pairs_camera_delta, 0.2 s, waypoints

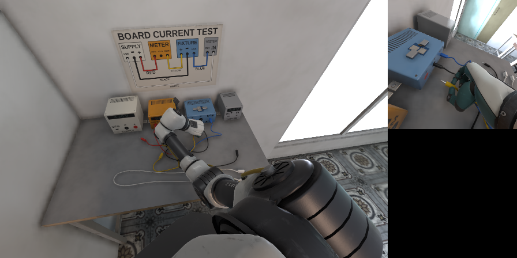R 5 13 859, -5 39 92, 99 -7 9, 0, tips 17 36 106, 19 56 108, 6 45 63, -10 43 56, -22 42 51. Base. Head -40 49. Camera 685, 0 -66 -75

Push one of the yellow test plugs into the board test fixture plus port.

position x=+0 y=+0 z=+2 thumb thumb_x=+2 thumb_y=+7 thumb_z=-3 index index_x=+2 index_y=-9 index_z=-5 middle middle_x=+0 middle_y=+1 middle_z=-1 ring ring_x=+0 ring_y=+0 ring_z=+0 little little_x=+0 little_y=+0 little_z=-1
